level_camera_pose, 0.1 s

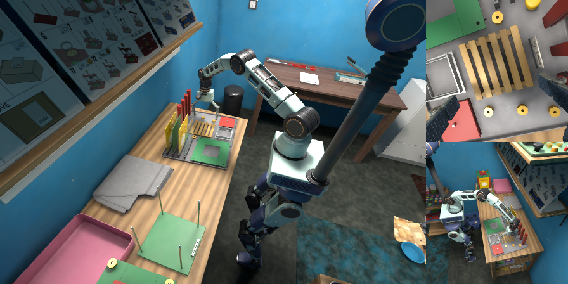R 8 850 1138, 4 99 -16, -97 8 24, 138. Base. Camera 928, 5 68 73, 100 -7 0
R502712534504599484403508524138 B500500500

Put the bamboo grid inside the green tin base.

R502715534504599484403508524138
